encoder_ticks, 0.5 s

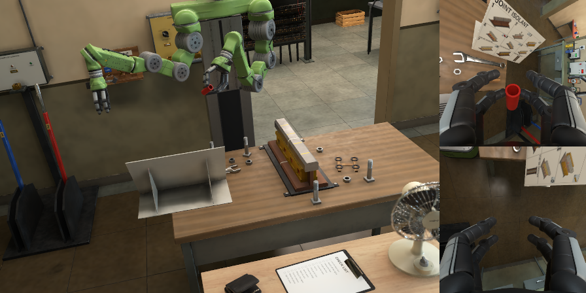R joints 59 39 71 9 72 -149 6, 407 -661 395, 21 0 -98, 98 1 21, 54, tips 18 -35 147, 18 35 147, -18 35 147, -18 -35 147. L joints -43 -2 52 109 67 -148 -149, 407 -148 413, 45 -57 -69, 4 -76 65, 44, tips 19 30 146, 18 -30 146, -18 -18 144, -18 19 145. Torso joints 777. Base. Camera 2231 -339 1099, -87 9 -48, 17 98 -12
2722,2491,2861,2155,2864,358,2115,54,18,-35,147,18,35,147,-18,35,147,-18,-35,147,1559,2026,2640,3287,2809,369,347,44,19,30,146,18,-30,146,-18,-18,144,-18,19,145,777,0,0,2048

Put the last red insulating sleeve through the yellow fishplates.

2724,2492,2859,2155,2864,358,2114,54,18,-35,147,18,35,147,-18,35,147,-18,-35,147,1836,1895,2717,3215,3047,352,355,43,19,30,147,18,-30,146,-18,-1,137,-18,0,137,777,0,0,2048
